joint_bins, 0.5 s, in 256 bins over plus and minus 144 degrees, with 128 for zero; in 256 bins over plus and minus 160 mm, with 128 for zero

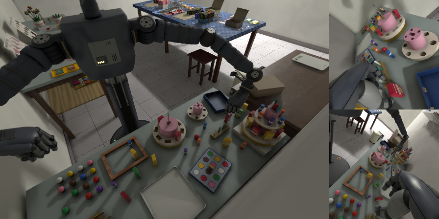R joints 76 44 -50 76 109 -104 -64, 541 -249 353, 0 0 -100, -21 98 0, 25, tips 15 19 125, 15 74 125, 6 43 74, -10 40 66, -21 39 59. L joints 59 72 -81 53 134 -73 -112, 464 551 90, 8 2 -100, -24 97 0, 29, tips 15 -17 124, 15 -77 125, 6 -44 74, -10 -40 66, -21 -39 59. Torso joints 759. Base. Camera 876 16 740, -65 22 -73, 38 93 -5

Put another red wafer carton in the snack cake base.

128 128 128 128 128 128 128 66 128 128 128 128 128 128 128 128 128 128 128 128 128 128 128 128 127 128 126 128 127 126 76 128 128 128 128 128 128 128 128 128 128 128 128 128 128 128 128 128 128 128
